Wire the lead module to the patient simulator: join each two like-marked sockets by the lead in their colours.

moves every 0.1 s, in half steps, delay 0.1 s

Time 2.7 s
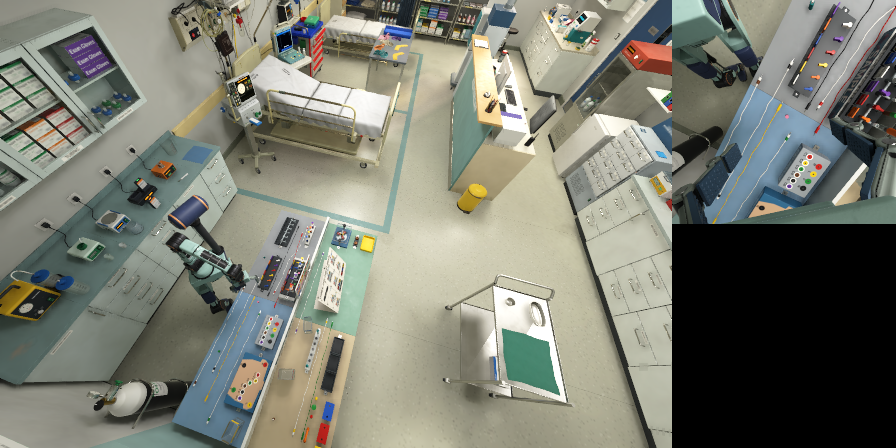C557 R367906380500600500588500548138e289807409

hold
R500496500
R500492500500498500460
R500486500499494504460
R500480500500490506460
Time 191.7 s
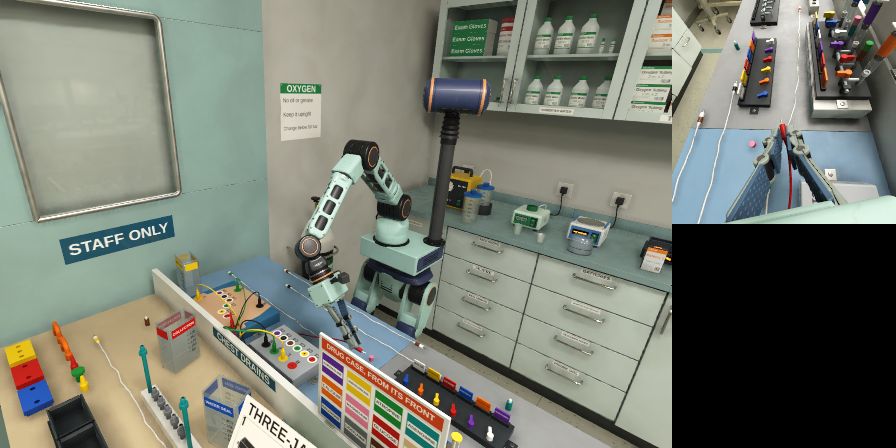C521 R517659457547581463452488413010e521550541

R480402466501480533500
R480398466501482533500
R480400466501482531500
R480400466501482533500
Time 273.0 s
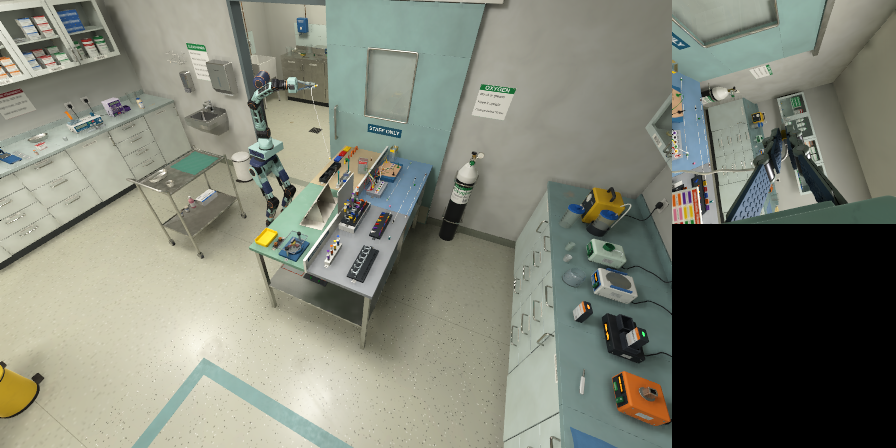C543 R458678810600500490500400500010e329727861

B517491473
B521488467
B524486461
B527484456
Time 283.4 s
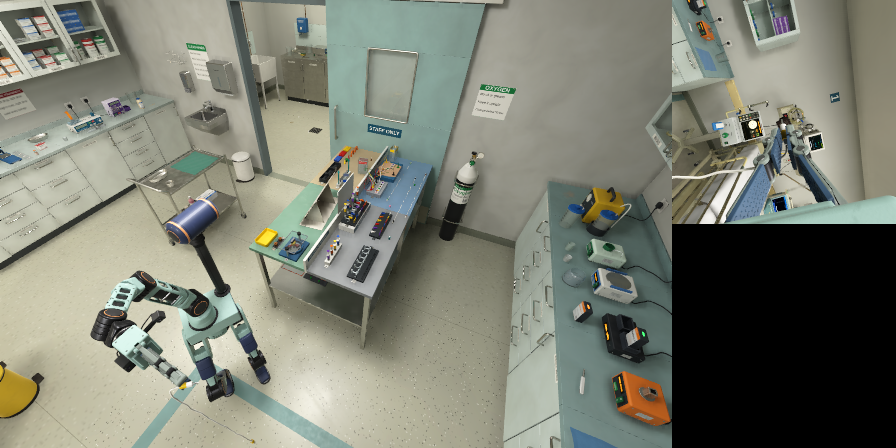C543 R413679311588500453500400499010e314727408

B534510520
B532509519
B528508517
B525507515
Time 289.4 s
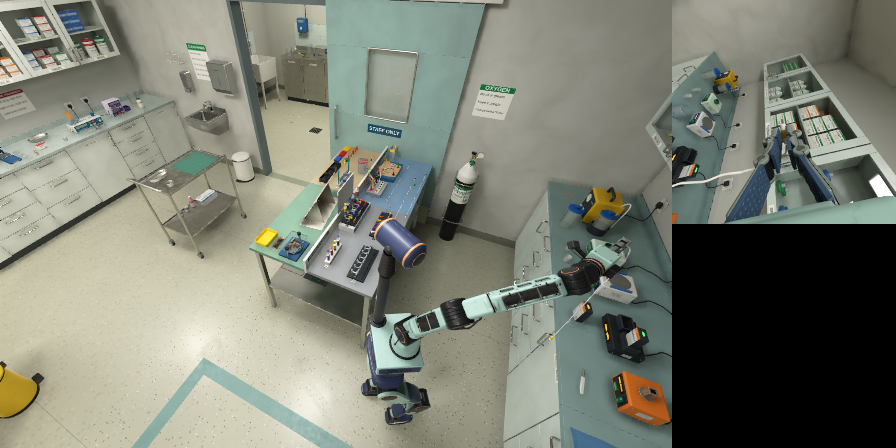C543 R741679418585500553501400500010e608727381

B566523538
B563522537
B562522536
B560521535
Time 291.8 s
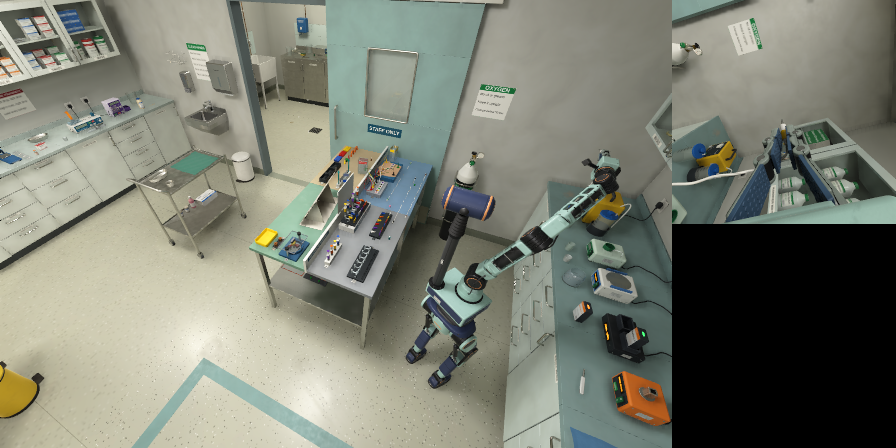C543 R818679559552500585500400500010e715727465

hold
hold
hold
hold
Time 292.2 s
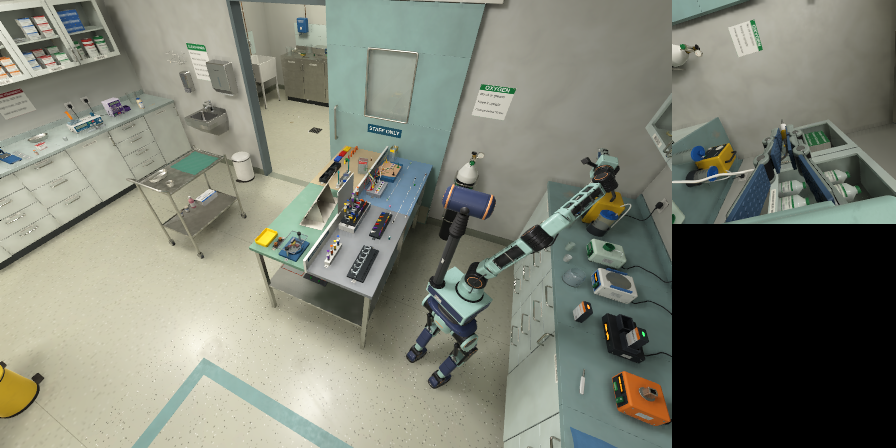C543 R818679561552500586500400500010e716727467

B502500502
B507501506
B514502512
B520502518
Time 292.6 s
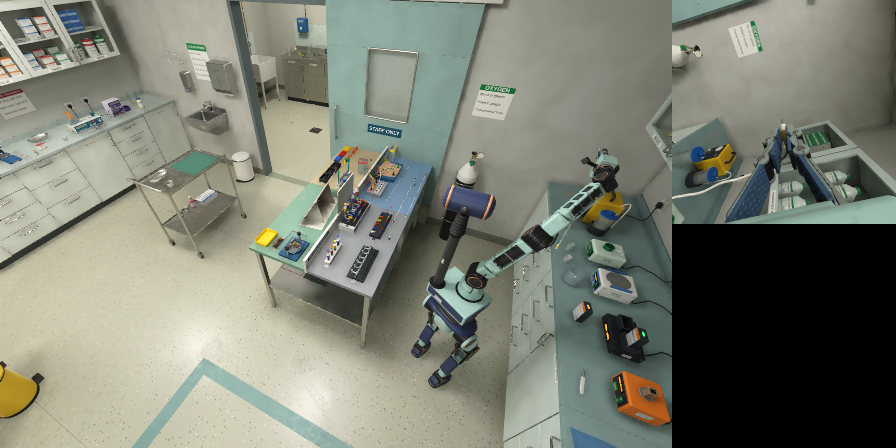C543 R818678563551500586500400500010e719727469

B526503525
B532504530
B539505535
B544505540
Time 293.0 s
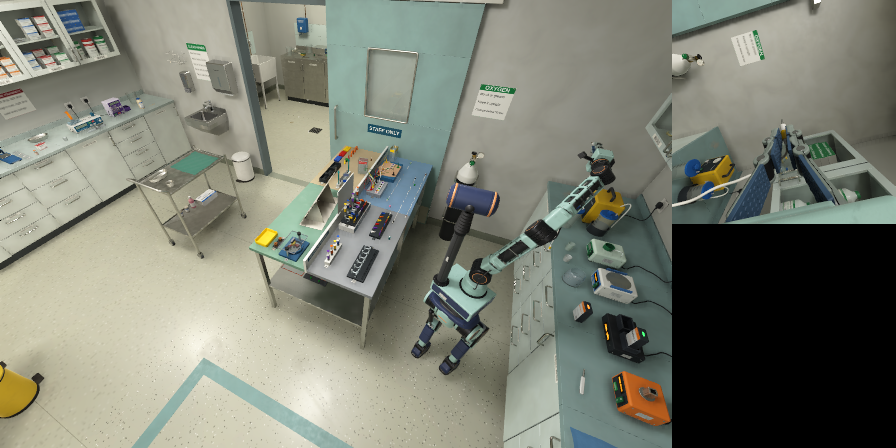C543 R820678579545500590500400500010e727727478

B548506545
B552507549
B557509552
B561509557
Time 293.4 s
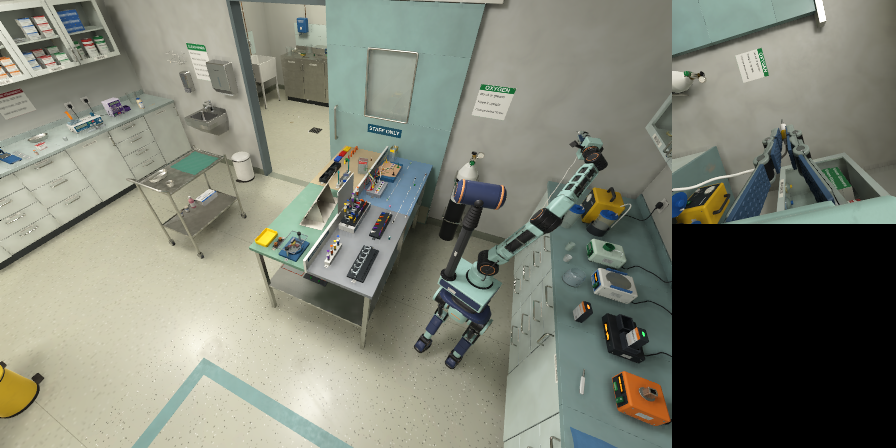C543 R821678615530500595500400500010e746727505

B563509559
B567510562
B568511563
B571511566
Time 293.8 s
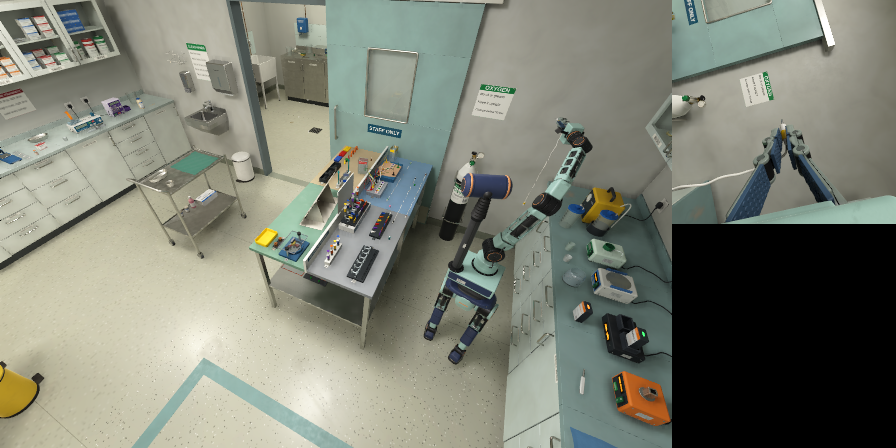C543 R816678653515500599500400500010e758727527

B570511566
B570511566
B572511567
B570511565
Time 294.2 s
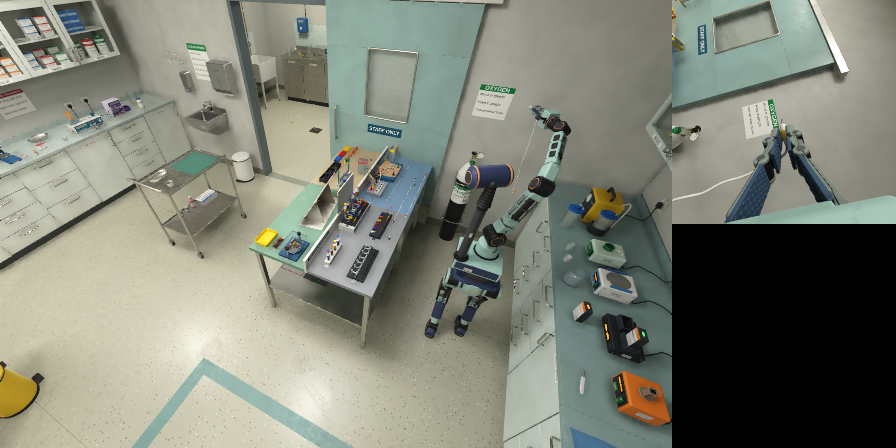C543 R800678698494500600500400500010e769727564

B568511563
B567510562
B563509559
B560509556
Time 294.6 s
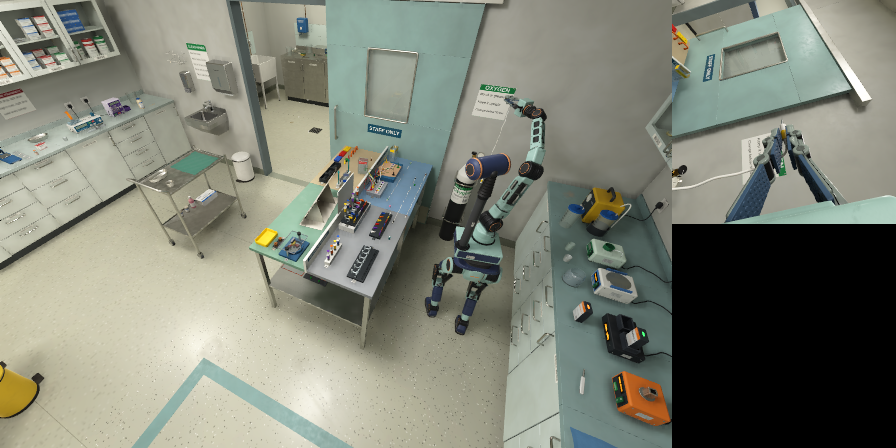C543 R777679739475500597500400500010e773727601

B557508553
B553507550
B548507544
B543506539
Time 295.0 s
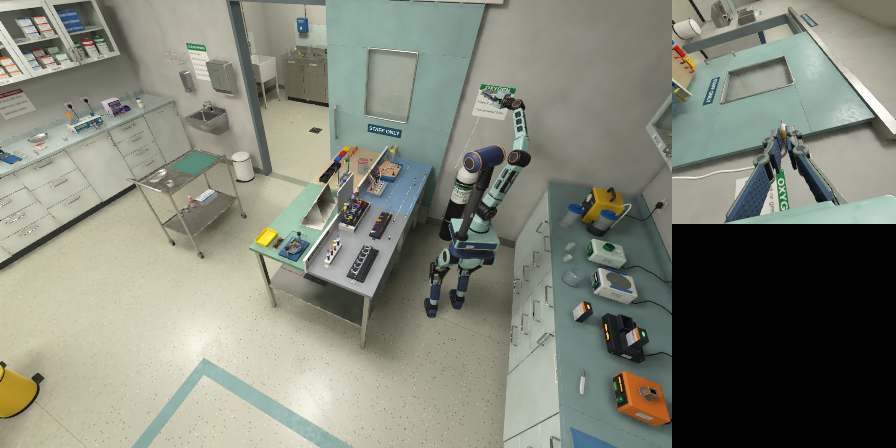C543 R749679772458500591500400501010e769727638

B537505535
B531503529
B526503524
B519502518
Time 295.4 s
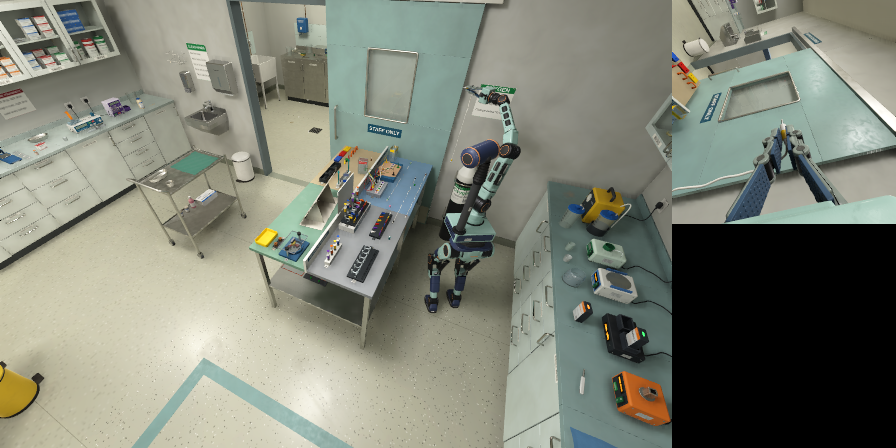C543 R731679787449500586500400500010e765727655

B513501512
B506500506
hold
hold
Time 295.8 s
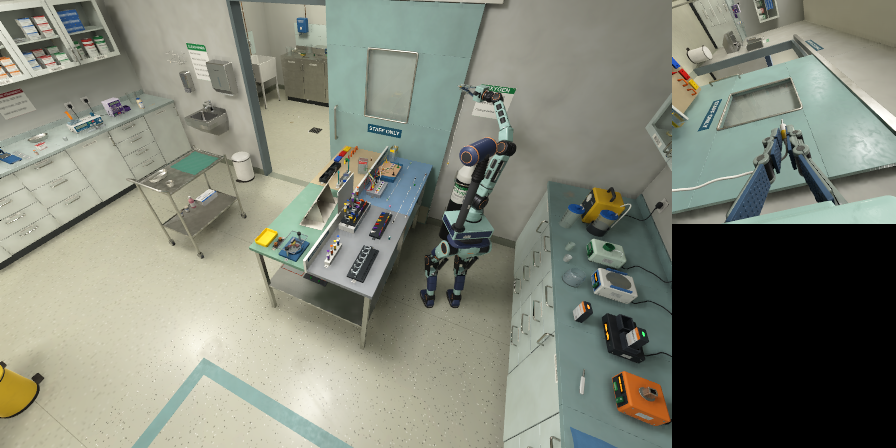C543 R725679792446500584500400500010e764727659

hold
hold
hold
B501499502
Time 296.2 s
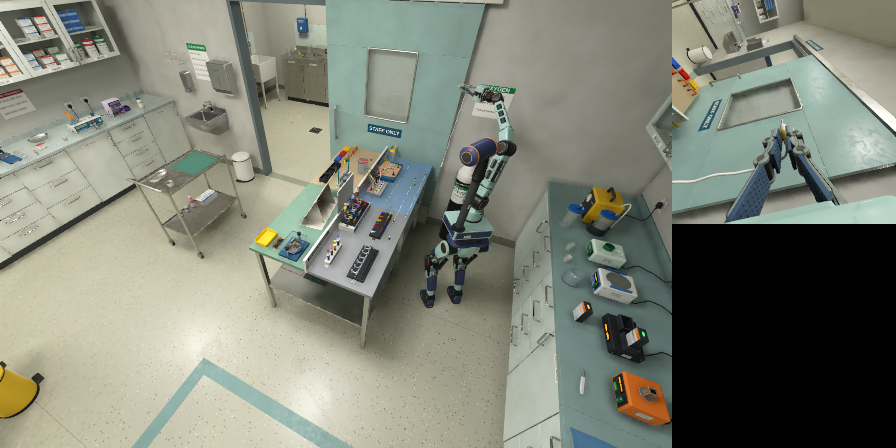C543 R725679791446500584500400500010e764727659

B503497509
B507493518
B511489528
B515485537
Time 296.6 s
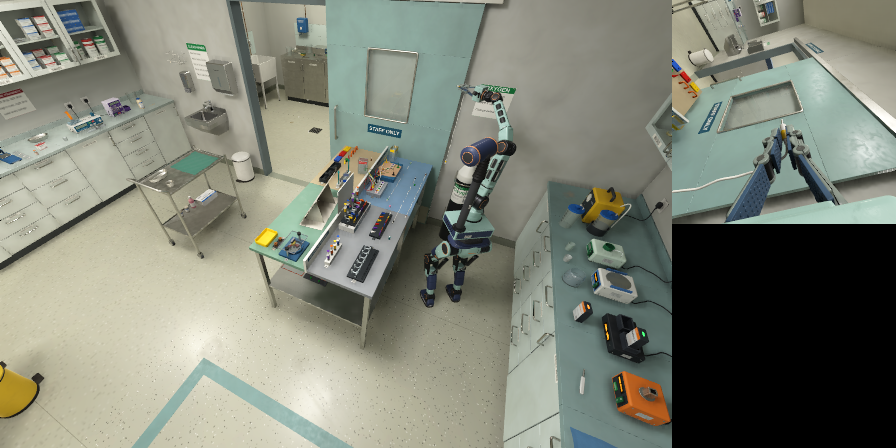C543 R722678792444500583500400500010e765727661

B518482546
B522479554
B525476560
B527475566
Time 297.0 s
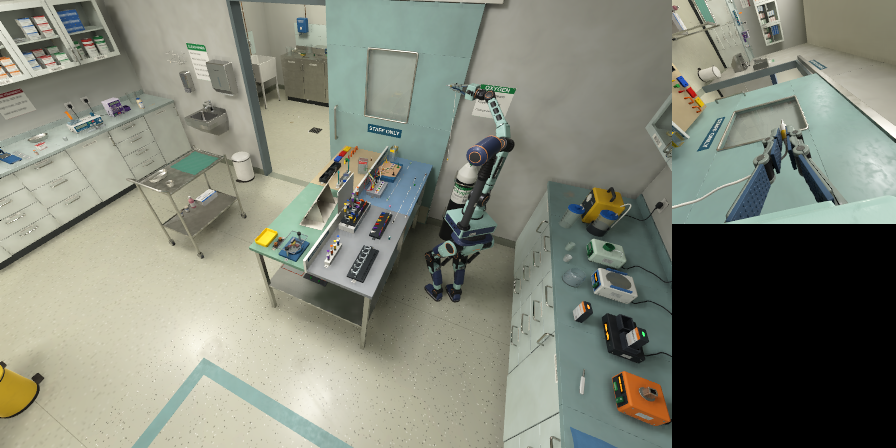C543 R706678797433500574500400500010e767727673

B529473572
B531472576
B532470578
B533470580
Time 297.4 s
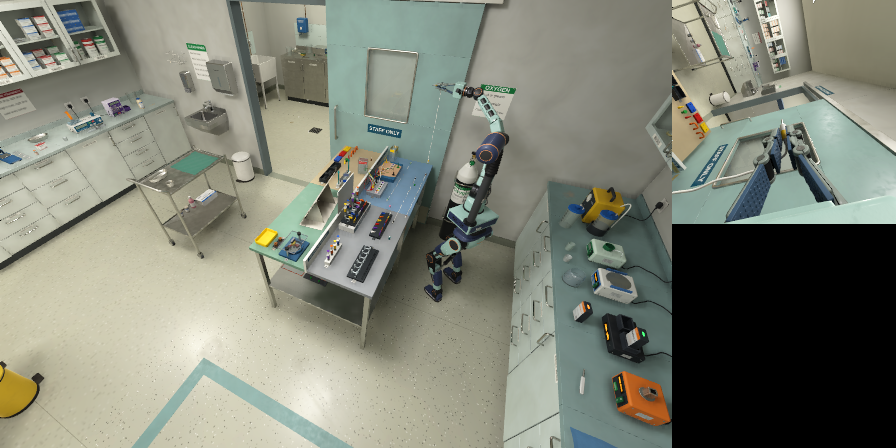C543 R678678800417500556500400500010e766727697

B533470581
B532470579
B532470578
B530472574
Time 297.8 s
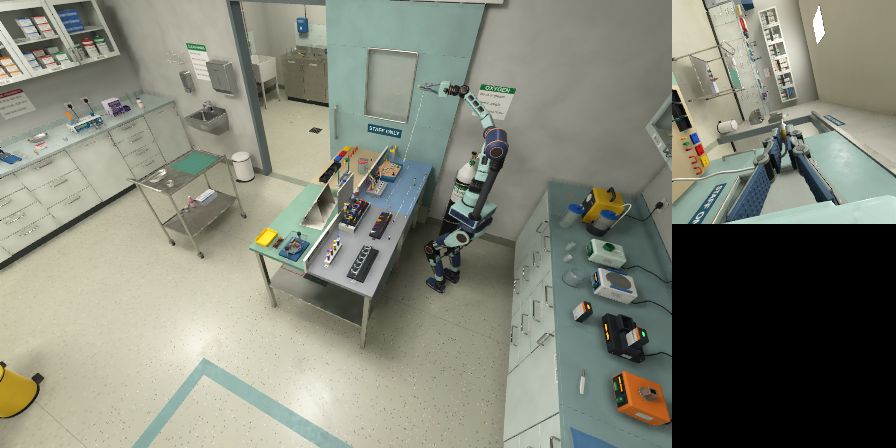C543 R652679797407500537500400500010e762727712

B528474570
B526476565
B524478559
B521480551
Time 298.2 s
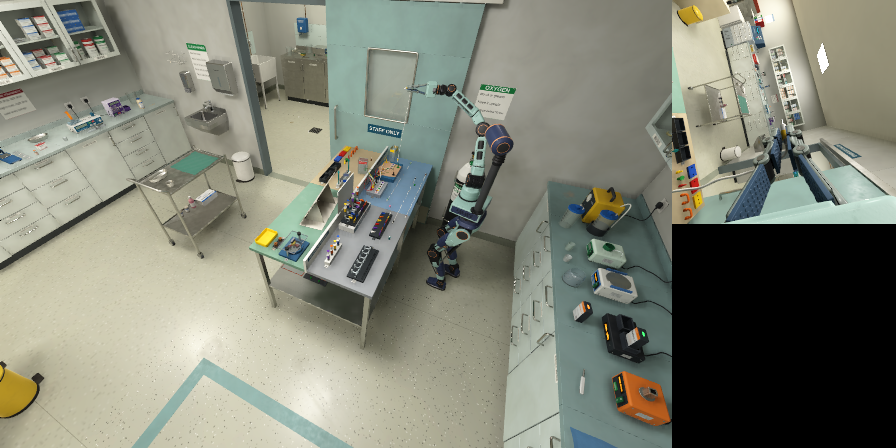C543 R626679787401500514500400500010e751727732

B517483544
B514486536
B510490526
B506494516
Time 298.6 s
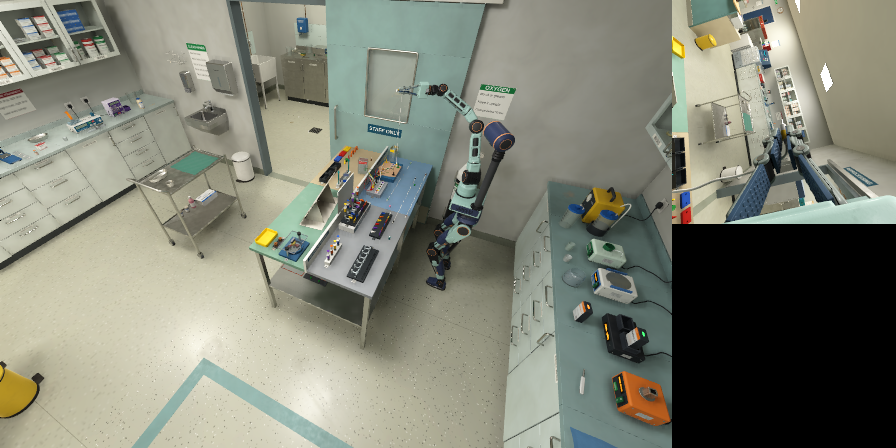C543 R614679780400500502500400500010e746727739

hold
hold
hold
hold
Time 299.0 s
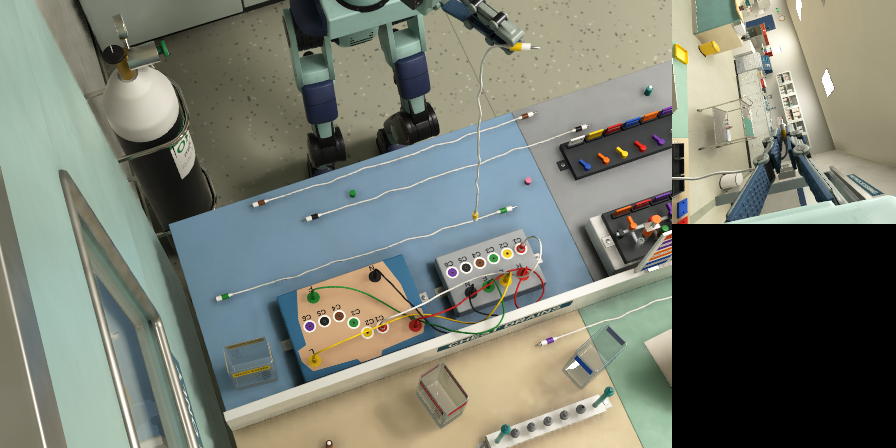C566 R550779446571500430500400500010e483828566

hold
hold
hold
R496502501
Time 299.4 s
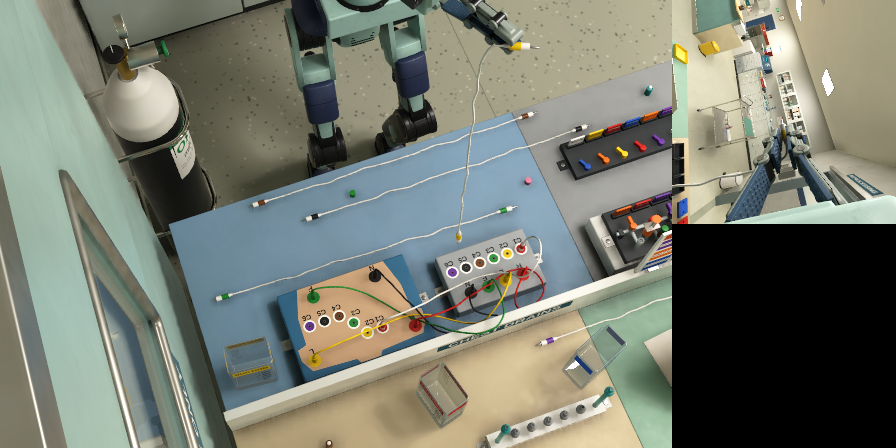C566 R550779446571500430500400500010e483828566

R490504500
R480506501500500503500
R471512503499498506500
R461516503499498506500
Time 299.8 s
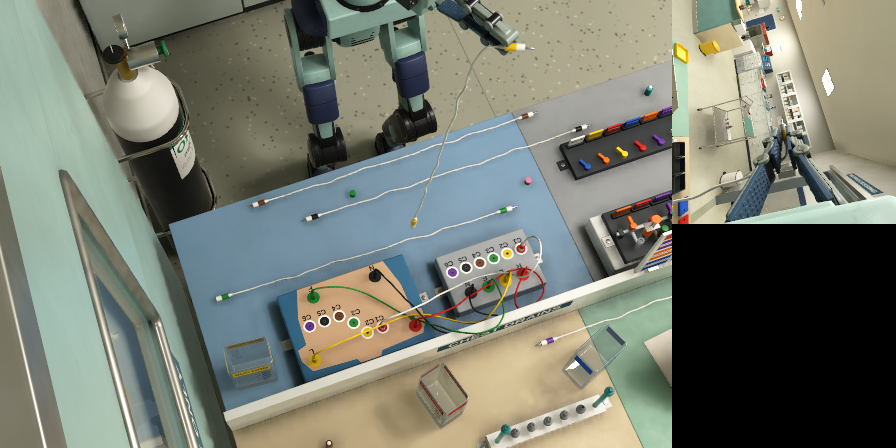C566 R547781446571501430501400500010e481828567

R453518503499498506500
R451518504499498506500
R449520504499498506500
R441524504499498508500
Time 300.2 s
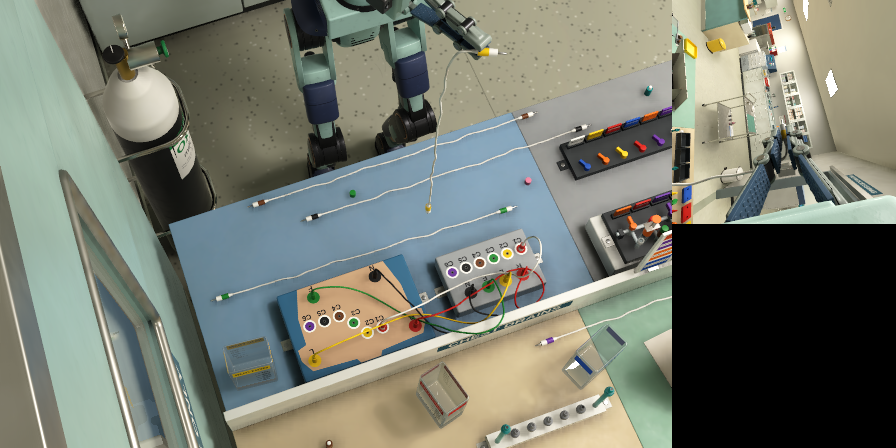C566 R538784446572503431505400500010e477828569

R433528503499498508500
R424530505500498510500
R414534506499498511500
R405538508499498511500
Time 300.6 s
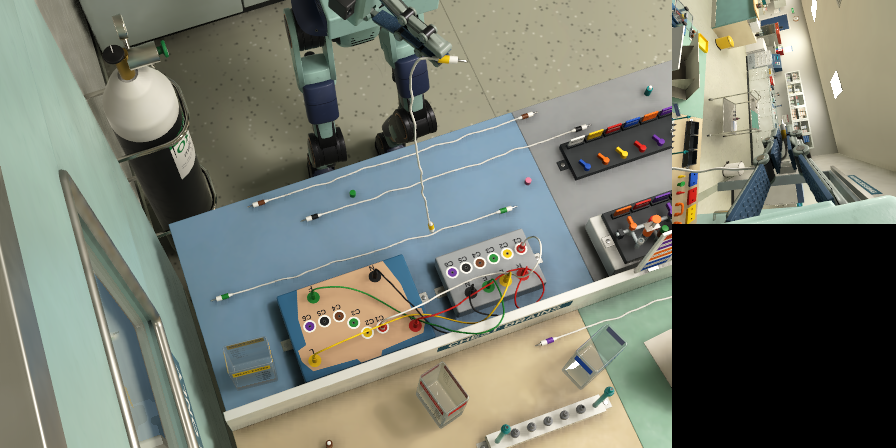C566 R522791448573508432512401501010e468831571

R401540506500498513500
R400540507500496513500
R399540506499496514500
R400540505499498514500
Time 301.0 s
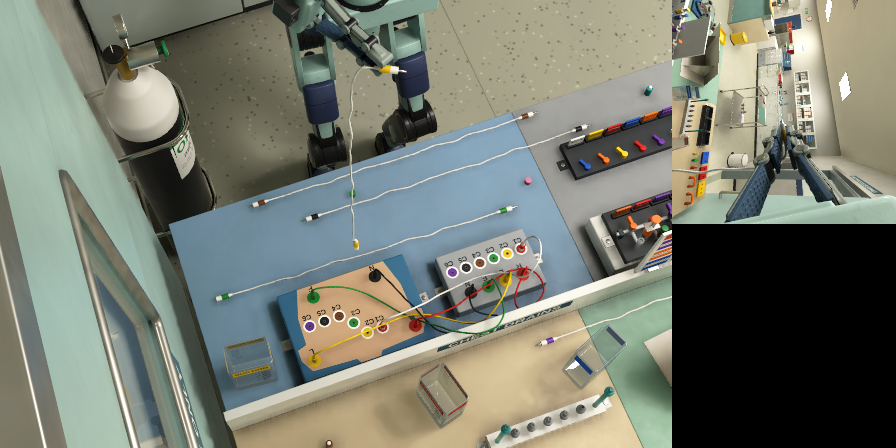C566 R503798449573513433520402503010e461834571

R406538505499498511500e462530482
R416534505500498510500
R423530504500498510500
R437526505499498508500
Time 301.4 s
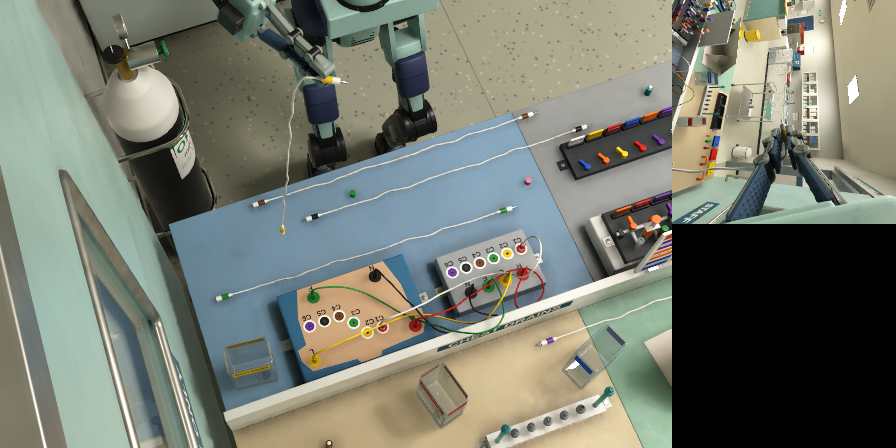C566 R481806450573518434528404504010e453840567

R444522505499498508500
R449520504
R452522501499500506500
R456528503499500506500
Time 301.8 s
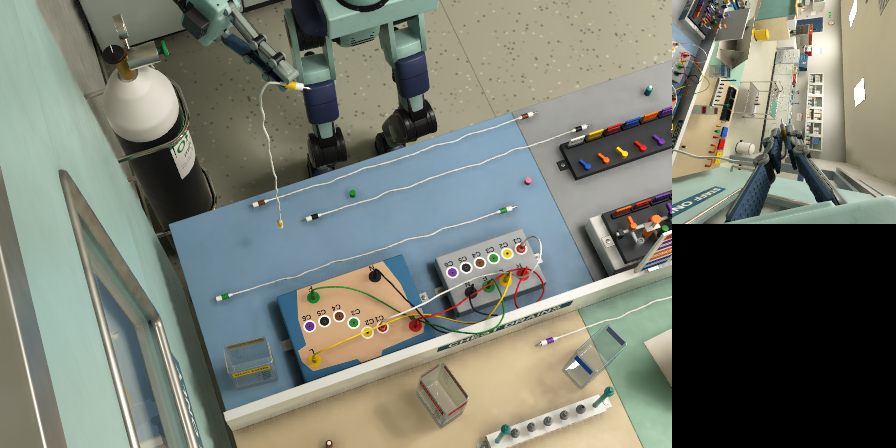C566 R468812451573522435534406505010e450845562

R464534504499498506500
R471546503
R486556501500500503500
R508562504500500503500
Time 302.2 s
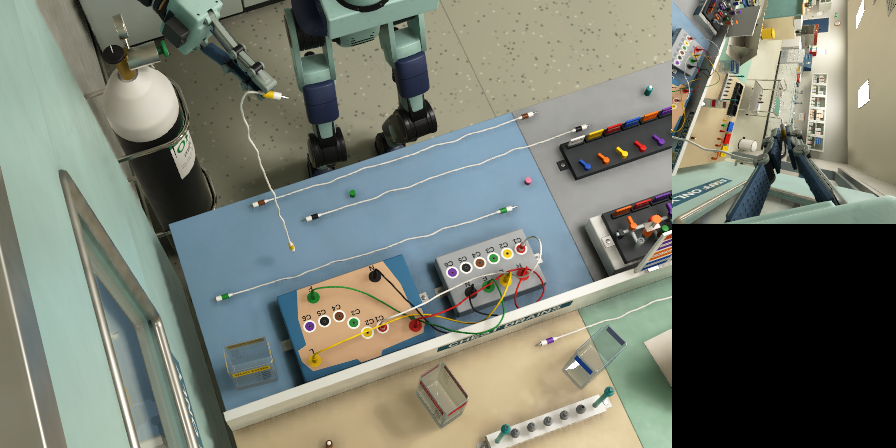C566 R460819451572525435537407506010e446848562

R532566505e480492563
R553566505
R569562505
R582556505
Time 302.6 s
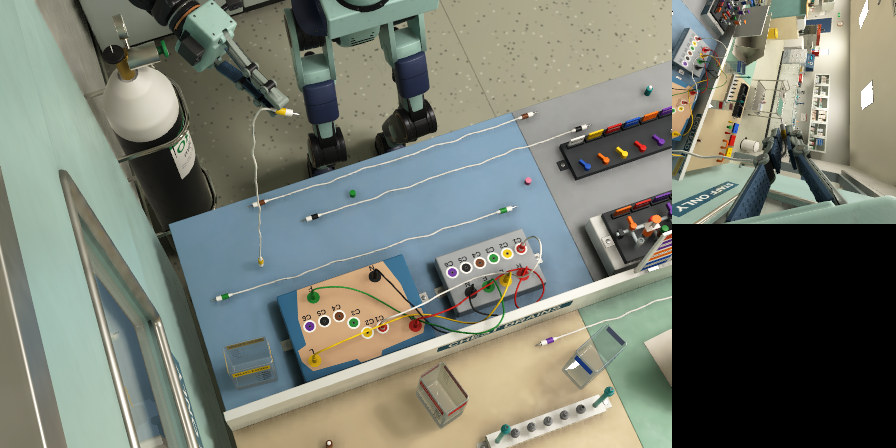C566 R468835452572525435538408506010e442846579

R591556503
R594558501499498506500
R591556500499496511500
R590558499500496518500
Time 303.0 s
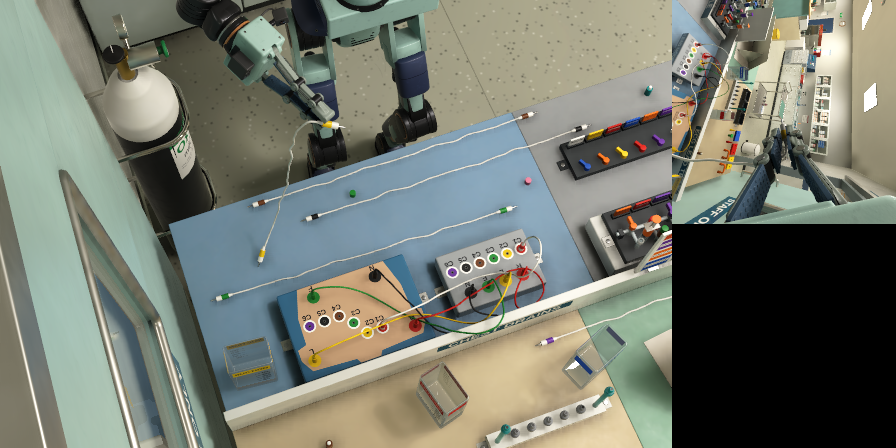C566 R487848453571527435540409507010e445842585

R587558496499496524500
R586560494497494531500
R582562492495492535500
R579564492495492535500
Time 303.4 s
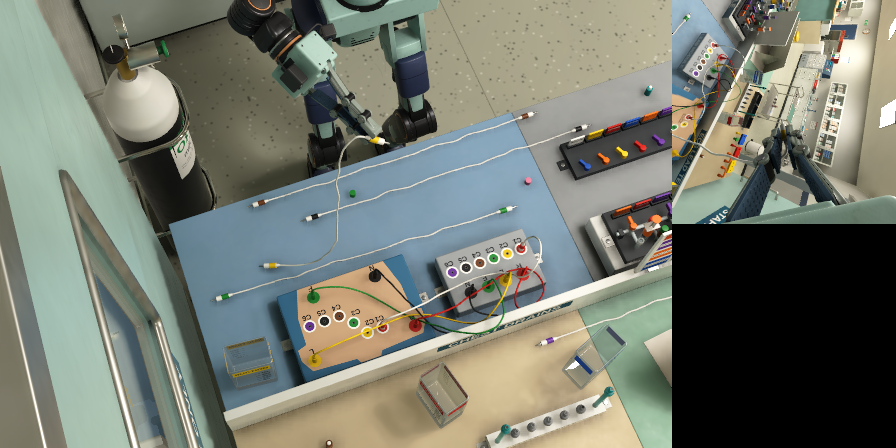C566 R507861452567539437557419511010e453836583

R578566490497494534500
R579572489497494534500
R576572489497494534500
R574576489495494532500
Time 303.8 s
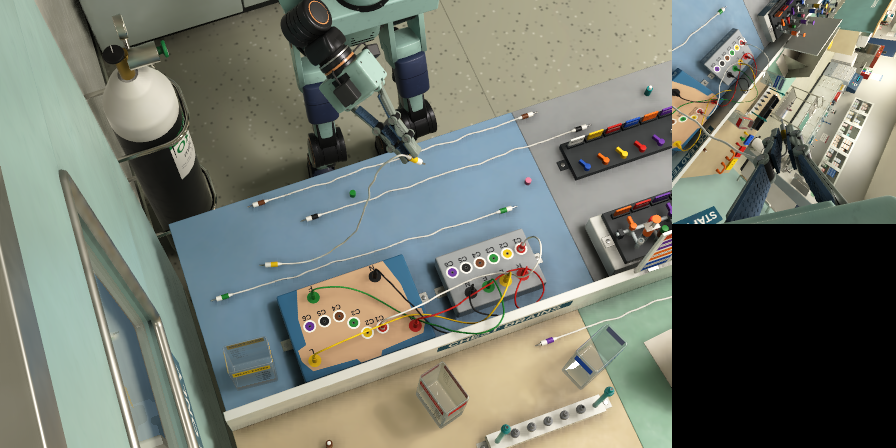C566 R524876449559553440575436517010e465831577

R574578486495494532500
R573580484497494531500
R571580486497494531500
R567578487496496529500e565496457
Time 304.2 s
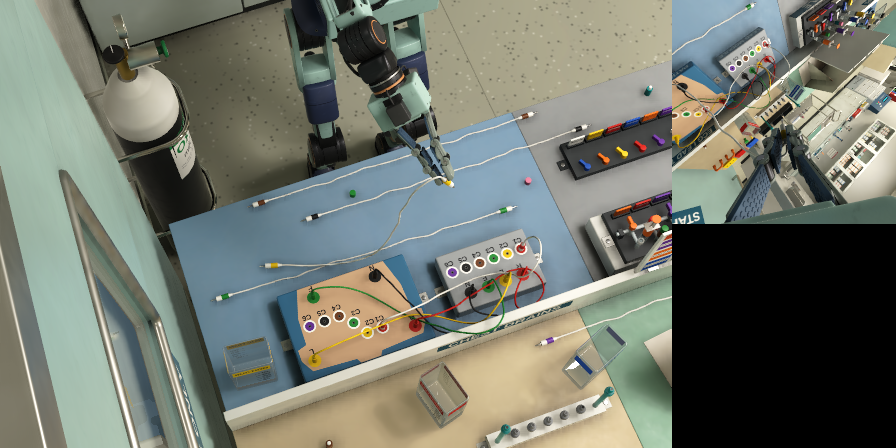C566 R538892447550563441586454522010e475828570

R562574488496496527500e562502456
R561574486496496524500
R560578484498496523500
R560580484498498523500
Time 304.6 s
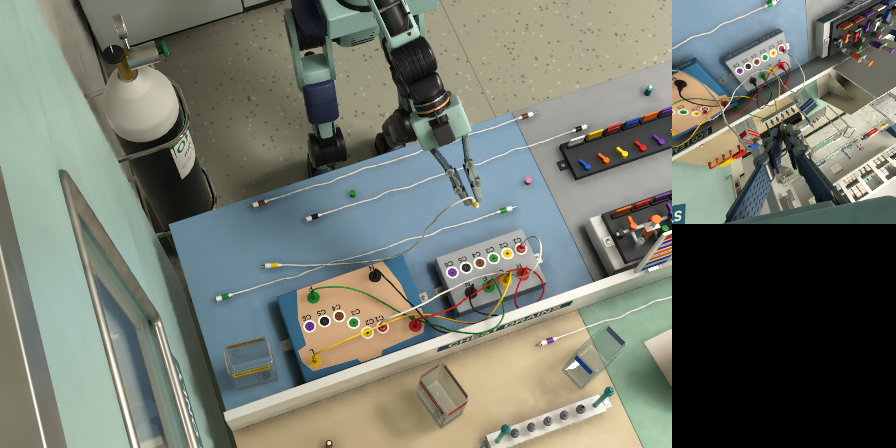C566 R553909444538570440592473527010e490829560

R558582483497498521500
R558584486497496521500
R554586490498496520500
R547588500498498517500
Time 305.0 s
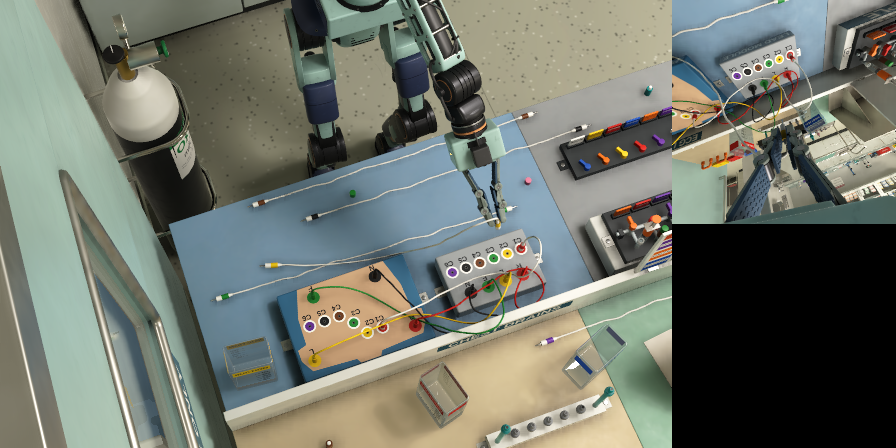C566 R566927441529575440594489531010e507833550

R538590515499500514500
R527588527498500510500
R518586532499500506500
R512584527
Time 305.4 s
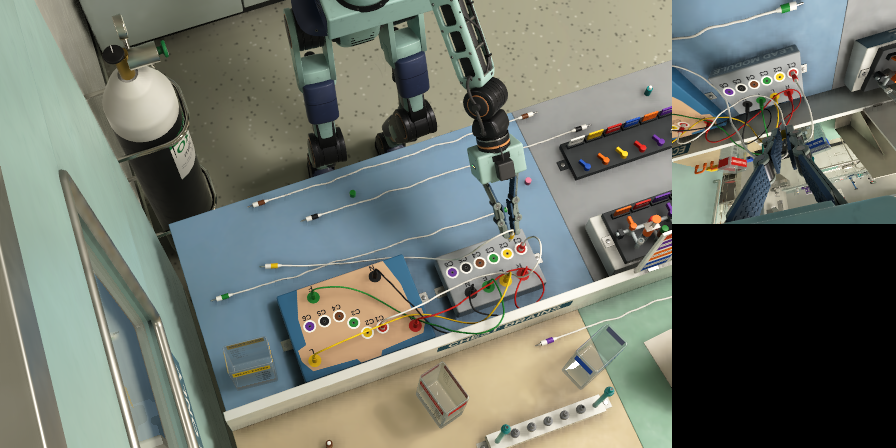C566 R575946443522576439595499533010e527838547

R508582516
R507570505
R505554496
R502538493
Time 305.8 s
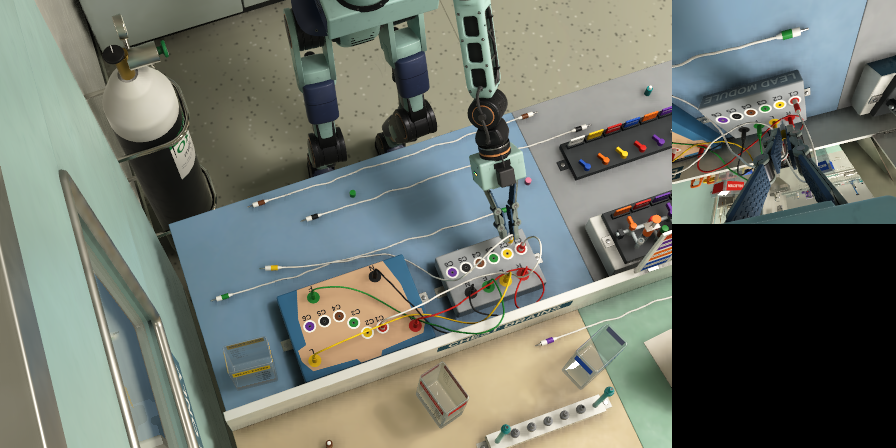C566 R577964447521577439595500532010e545848546

R501522494
R500510500
hold
hold
